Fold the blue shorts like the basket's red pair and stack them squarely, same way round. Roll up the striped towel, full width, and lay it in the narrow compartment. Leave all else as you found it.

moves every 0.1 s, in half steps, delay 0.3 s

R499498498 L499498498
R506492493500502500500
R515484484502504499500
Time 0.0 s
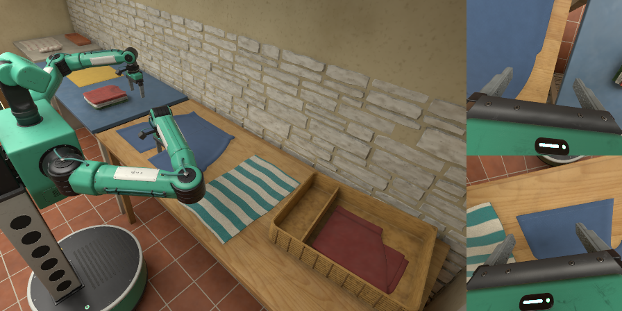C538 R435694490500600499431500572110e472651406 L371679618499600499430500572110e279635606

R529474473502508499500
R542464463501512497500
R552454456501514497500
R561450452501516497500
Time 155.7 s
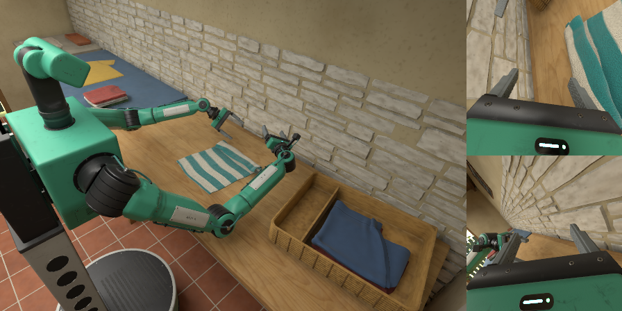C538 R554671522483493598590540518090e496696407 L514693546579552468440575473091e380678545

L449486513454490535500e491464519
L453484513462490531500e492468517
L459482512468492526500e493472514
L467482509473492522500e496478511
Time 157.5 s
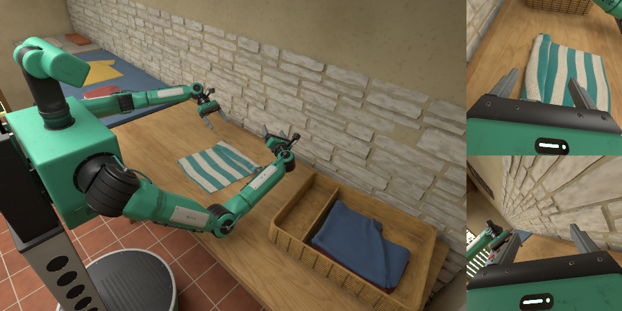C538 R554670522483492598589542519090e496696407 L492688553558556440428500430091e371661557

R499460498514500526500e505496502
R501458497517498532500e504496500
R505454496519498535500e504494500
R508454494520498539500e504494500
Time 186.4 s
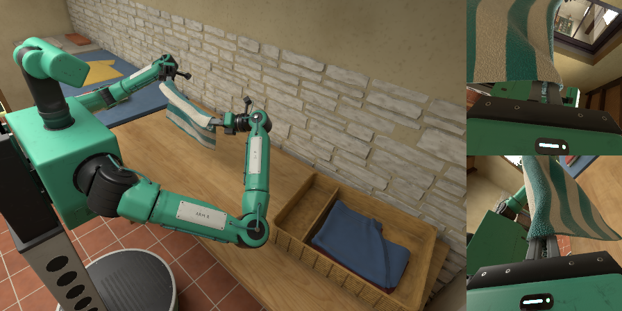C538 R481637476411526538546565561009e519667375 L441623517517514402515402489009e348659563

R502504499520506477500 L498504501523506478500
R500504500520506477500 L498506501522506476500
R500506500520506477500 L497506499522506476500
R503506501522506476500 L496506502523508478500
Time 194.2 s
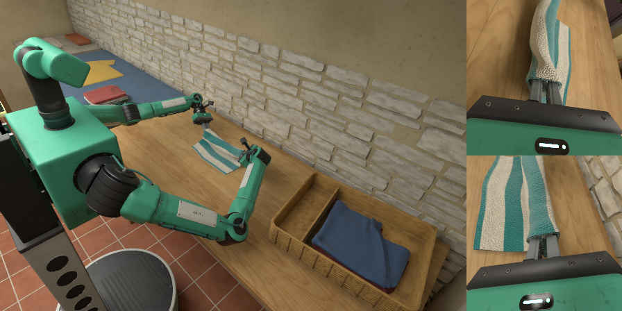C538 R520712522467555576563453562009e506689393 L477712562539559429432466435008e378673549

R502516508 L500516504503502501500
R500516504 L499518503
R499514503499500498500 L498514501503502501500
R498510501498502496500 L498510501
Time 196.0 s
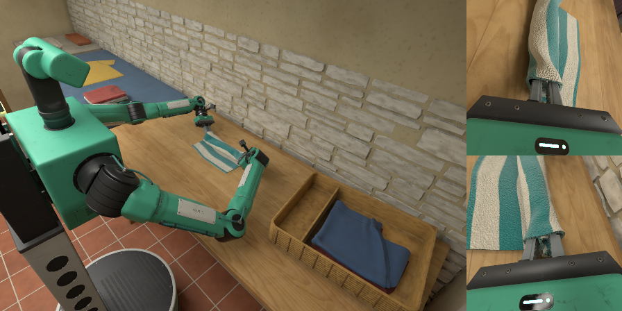C538 R521719526470558576564453561019e504690397 L478719566536561430432465435008e386669547

R513490481500500500506
R511488482
R512488479500500500504
R512488479
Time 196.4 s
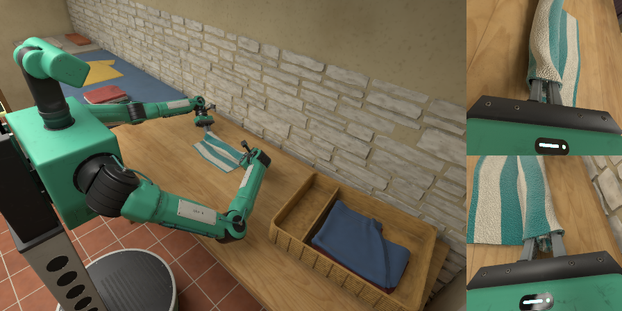C538 R523718523470558576564453561023e505690395 L478719566536561430432465435008e386669547

R513490481
R513490481
R513490481
R511490482
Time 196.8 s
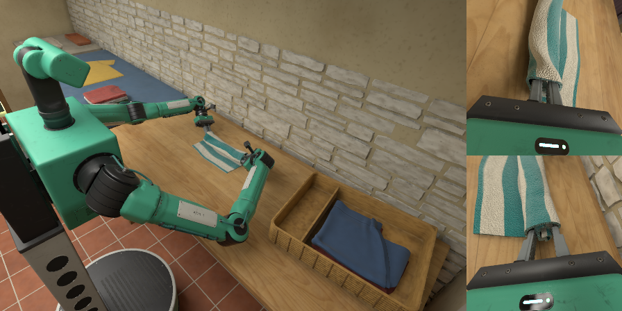C538 R526716519470558576564453561029e506689391 L478719566536561430432465435008e386669547

R508492485
R505494491
hold
hold
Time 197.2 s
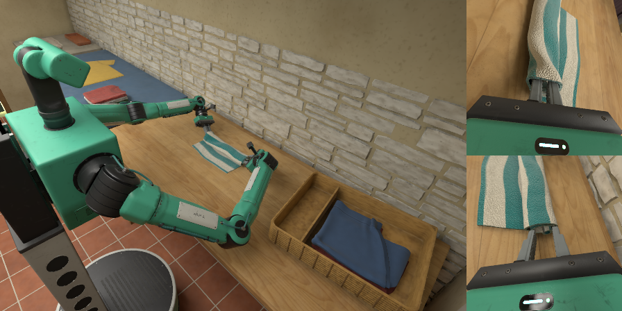C538 R529714516470558576564453561029e508688389 L478719566536561430433465435008e386669547

hold
L496500497502500499513
hold
hold
hold
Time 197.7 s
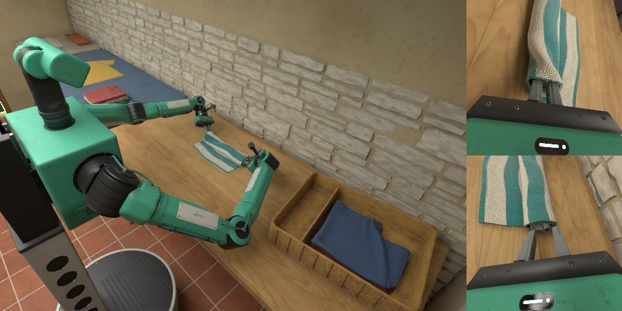C538 R529714515469558576564453561029e508687388 L478719566536561430433465435008e386669547

L496494497
L494494501
L491494504500500500503
L488492508
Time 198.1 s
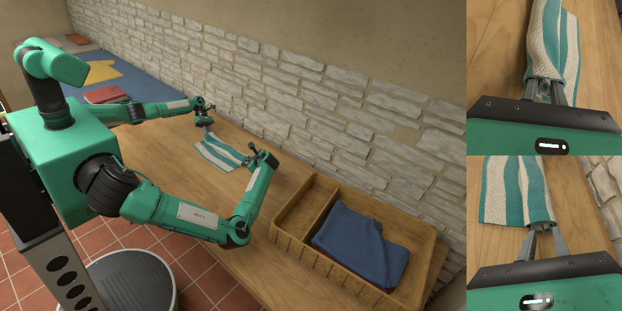C538 R529714515469558576564453561029e508687388 L478719566536562430432466435021e386670547

L485490511
L484488512
L483488515500500500503
L483488515
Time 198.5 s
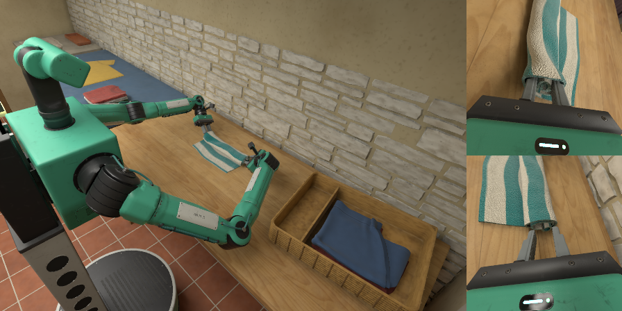C538 R529714515470558576564453561029e508687388 L477718568536562430432466435024e385669547

L483488515
L481488516
L481488516500500500503
L481488516
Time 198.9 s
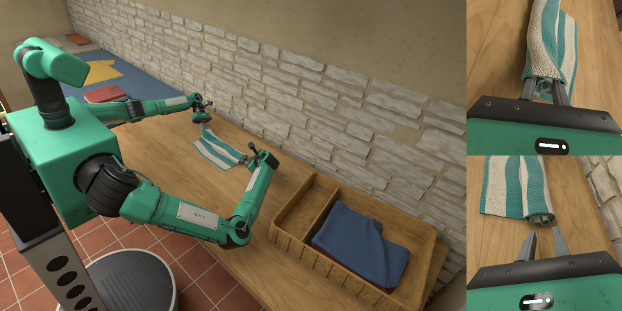C538 R529714515470558576564453561029e508687388 L474716571536562430432466435027e384668549

L482488513
L482488513
L484488512
L487490510
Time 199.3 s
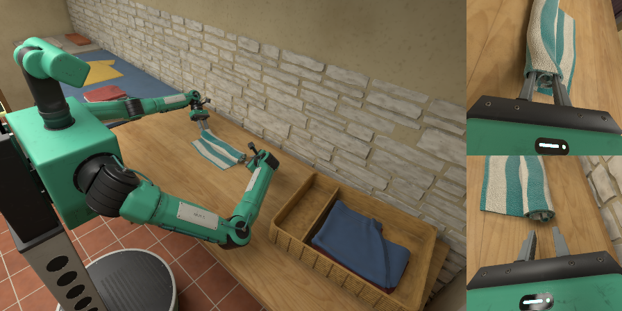C538 R529714515470558576564453561029e508687388 L471714575536562430432466435030e383666550

L491494504
hold
hold
L496496497
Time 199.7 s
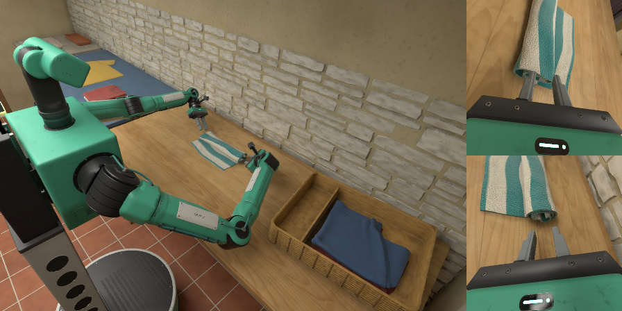C538 R529714515470558576564453561029e508687388 L468713578536562430433466435030e383664551

hold
R499496498500500500504 L496494497500500500504
R501484497500504500500 L496482497502496499500
R503468496499510503507 L496468500503490501507
R502456495498518505500 L495458503505482502500
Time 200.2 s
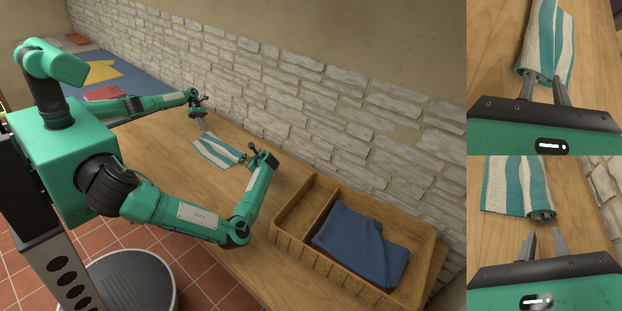C538 R529714515470558576564453561029e508687388 L468713579536562430433466435030e383664551

R503452496497524508500 L496454502505478502500
R501462502498528510500 L499464503505474502500
R500474509498530510503 L505478502505470502504
R495482518499530512500 L511486499508468503500
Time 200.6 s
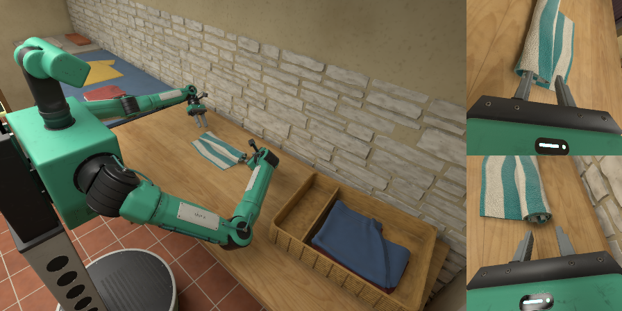C538 R530708514474558577569455557041e509686386 L468708579540563434438467429040e375666554

R494482525497530512500e494504520 L514488498508470503500
R492484530496530511500 L517488499507470501500
R489488534498532510504 L521490497507470501504
R489490538498532510500 L522492496507470501500
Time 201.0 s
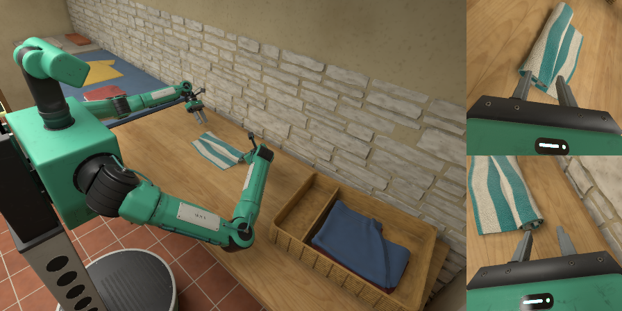C538 R530703516486558580582462542044e510685384 L469702580551568447454469417044e363668557

R486490542496530511500 L525490497508470503500e496508497
R486492542496532511500 L525492497506470504500
R486494542497532512504 L527494496505470502504
R488494541499532512500 L525496497507470501500
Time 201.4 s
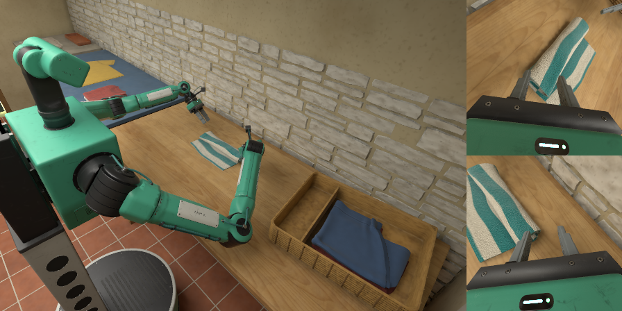C538 R529700524500559581592469522048e509686390 L474701580560571463474474407048e358670557

R488494541498530510500 L525494497508470503500
R488496536496530511500 L525494497508470503500
R491496533496532511504 L525496497508470503503
R493498528496532511500 L522498499508470503500
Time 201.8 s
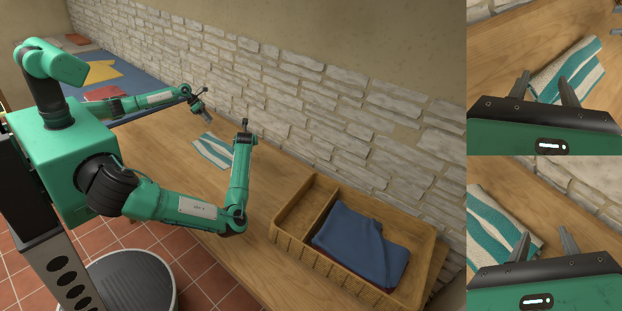C538 R526699533513562578597478501052e505687401 L479700580564574481496478403052e357670557

R494498525498530510500 L520496500508470503500
R499502521498530510500 L520500500508470503500
R499504521496532511500 L522504499508470503500
R500508520496532511500e483486548 L520508500508470503500
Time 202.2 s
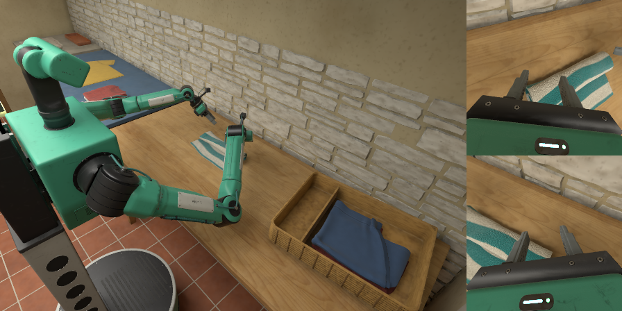C538 R524699541525565571597485480056e500688412 L485700580565576499518484403055e359670557

R500512518496530511503e493476541 L521510501508470503503
R500518515498530510500e497472537 L520516500506470504500
R500520515498530510500e495472537 L518518500506470504500
R499526512497532512500e495472537 L514524502508470503500
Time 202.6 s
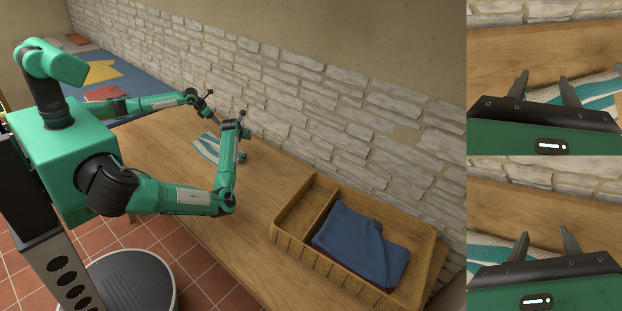C538 R524700546535569563590492458056e496687422 L489701581561577518539490409055e364670556

R499528507497530512500e496472535 L511528504508470503500
R501530502498526510500e497476526 L505532502505474502500
R501534497498520505500e500480518 L502534499505480502503
R498536496499510503500e502486510 L497538499
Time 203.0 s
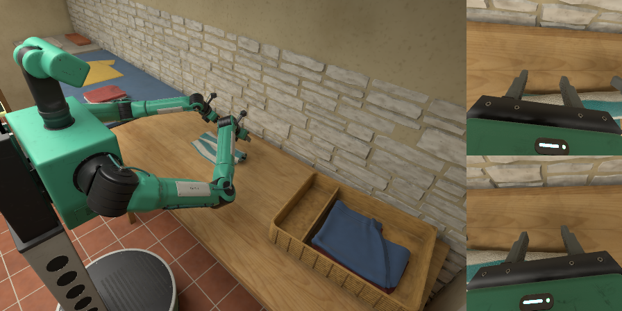C538 R524705549543574552579497439059e495682429 L493705581553577534558496419058e371671553

R496538497e504490505 L498536496
R498524496e505492502 L497520499
R501506497500500500500e500496504 L498506496
Re498498505
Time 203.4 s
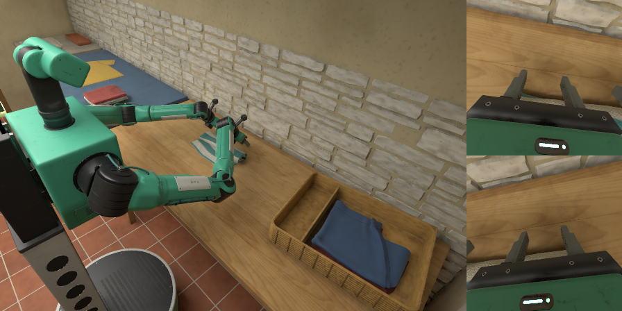C538 R525713549546576545570500428059e495678432 L494713582546577544569500428061e375674550

R496498497
hold
R499498498
hold
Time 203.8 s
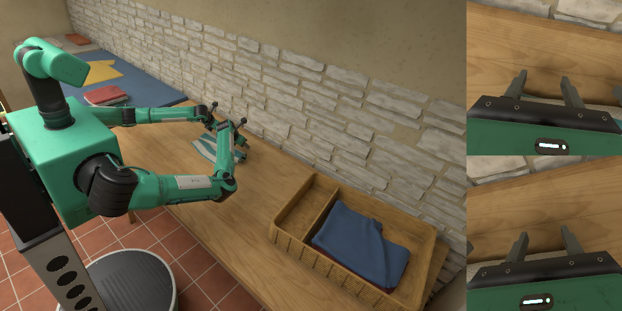C538 R525716549546577545570500428059e496677431 L494716582546577544569500428061e375676549

R498508496 L496508497
R495526494e502496499 L496526495
R490532489e509492496 L491534491
R486518484e511492490 L489520485
R476504478e514494487 L480504481
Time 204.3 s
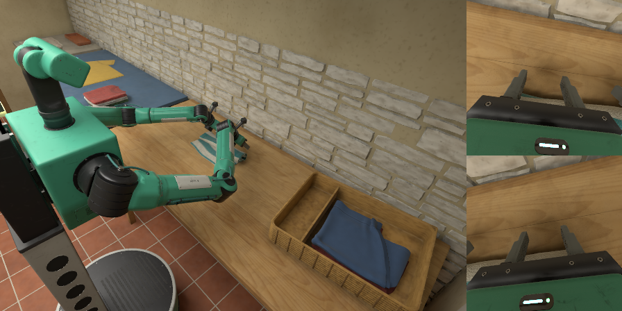C538 R524716549546577545570500428059e496677431 L493716581547577544569500428061e375676549

R472488473e521484484 L475488474
R471482471e527476483 L471482471
R471478471e523478483 L472478473
R471480471e517488483 L472482473
